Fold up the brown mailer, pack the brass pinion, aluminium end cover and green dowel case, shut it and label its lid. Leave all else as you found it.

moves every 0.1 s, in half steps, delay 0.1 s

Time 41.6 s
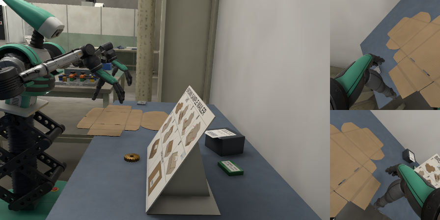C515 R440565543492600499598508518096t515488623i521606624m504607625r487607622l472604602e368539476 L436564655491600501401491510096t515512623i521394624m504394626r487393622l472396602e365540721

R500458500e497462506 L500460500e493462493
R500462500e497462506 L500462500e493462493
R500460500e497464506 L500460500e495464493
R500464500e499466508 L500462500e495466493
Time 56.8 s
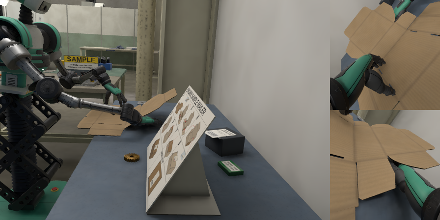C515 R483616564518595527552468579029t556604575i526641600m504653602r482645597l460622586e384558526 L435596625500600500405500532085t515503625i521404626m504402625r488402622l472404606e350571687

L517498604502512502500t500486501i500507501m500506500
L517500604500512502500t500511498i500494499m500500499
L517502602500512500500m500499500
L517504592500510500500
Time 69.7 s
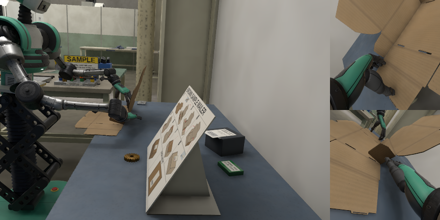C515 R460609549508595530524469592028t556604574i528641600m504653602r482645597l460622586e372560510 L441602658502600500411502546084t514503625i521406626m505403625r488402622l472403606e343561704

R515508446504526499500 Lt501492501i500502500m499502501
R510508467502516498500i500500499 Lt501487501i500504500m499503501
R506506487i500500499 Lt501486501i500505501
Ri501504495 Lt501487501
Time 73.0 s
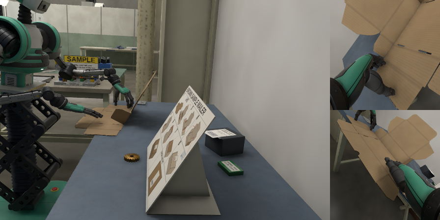C515 R403607572519598510589479540028t556604574i526640601m504653602r482645597l460622586e296572527 L441602658502600500411502546084t514503624i521405626m504403625r488402622l472403606e343561704

R563500549e571540526 Lt501499500
R575500502498504500500e588532472 Lt501498500
R560502453e562512443 Lt501497500
R539502421e529494434 Lt501497501
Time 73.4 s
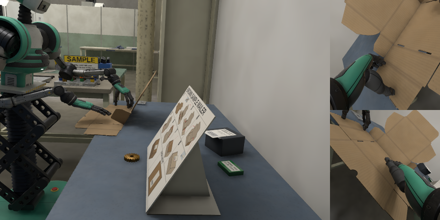C515 R412607580520598507592479532028t556604574i526640601m504653602r482645597l460622586e307578530 L441602658502600500411502546084t514503624i521405626m505403625r488402622l472403606e343561704

R529502410500500500500e512484431 Lt501497501
R537502415 Lt501498501
R555500428
R574500447 Lt501498500
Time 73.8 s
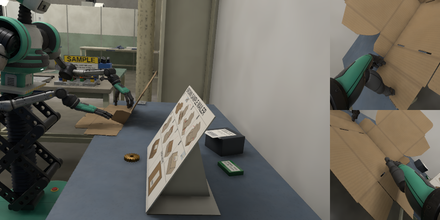C515 R419607564520598507592479532028t556604574i526640601m504653602r482645597l460622586e312576517 L441602658502600500411502546084t514503625i521405626m504403625r488402622l472403606e343561704

R584500469r500500501 Lt501495501i500501500m500501501
R586500496 Lt501494501
R583500524 Lt501495501
R567500534r500500499 Lt501496501i500499500
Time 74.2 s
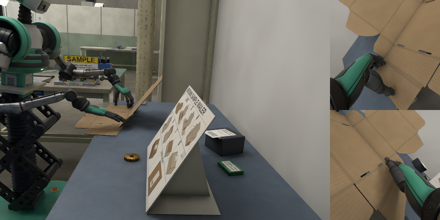C515 R434607557520598507592479532028t556604574i526640601m504653602r482645598l460622586e326577514 L441602658502600500411501546084t514503625i521405626m505403625r488402622l472403606e343561704

R539500523r500500499 Lt501497500
R500502498
R464502470
R442504446
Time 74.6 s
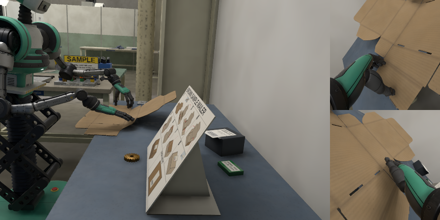C515 R442607561520598507592479532028t556604574i526640601m504653602r482645597l460622586e334578517 L441602658502600500411502546084t515504624i521405626m505403625r488402622l472403606e343561704

R443504430 Lt500497501m499500501
R452502423 Lt500498501
R459502418
R482504428500496500500
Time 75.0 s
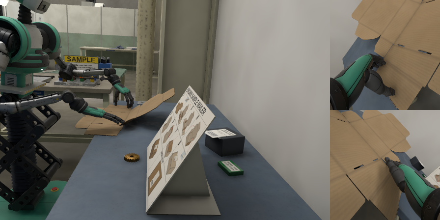C515 R429607545520598507592478532028t556604574i526640601m504653602r482645597l460622586e318570504 L441602658502600500411502546084t514503624i521405626m504403625r488402622l472403606e343561704

R526508443502484498500
R568510459505474495500 Lt501496500m500501501
R591508464505470493500e589470452 Lt501495501i500501500
R597510467505470493500e596480471 Lt501494501
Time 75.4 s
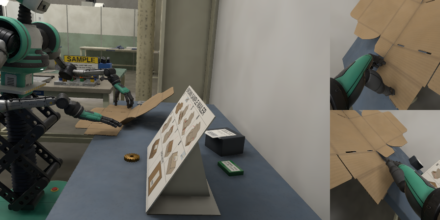C515 R435608535522597512587475542028t556604574i526640601m504653602r482645597l460622586e327563493 L441602658502600500411501546084t514503624i521405626m505403625r488402622l472403606e343561704

R598508470505470493500e598492494 Lt501495501
R598510472504468490500 Lt501496501i499500500
R602508474506468491500 Lt501497500
R584506482506474491500 Li500499500
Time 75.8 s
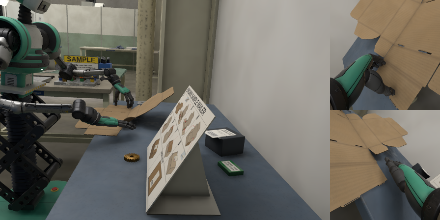C515 R452610530524595518576470557028t556604574i526640601m504653602r482645597l460622586e342562493 L441602658502600500411501546084t514503625i521405626m505403625r488402622l472403606e343561704

R550502494503486494500 Lt501498500
Lm500500501
hold
hold
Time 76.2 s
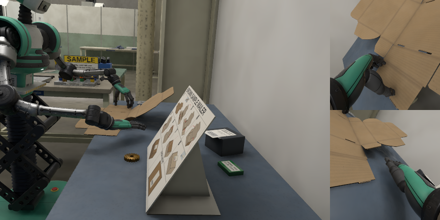C515 R462610528525594524568466565028t556604574i526640601m504653602r482645597l460622586e355563499 L441602658502600500411502546084t515504624i521405626m505404625r488402622l472403606e343561704

R526508529498492502500
R547516557498486502500
R562520577498482502500 Lt501499501
R560520579498482502500 Li500499500
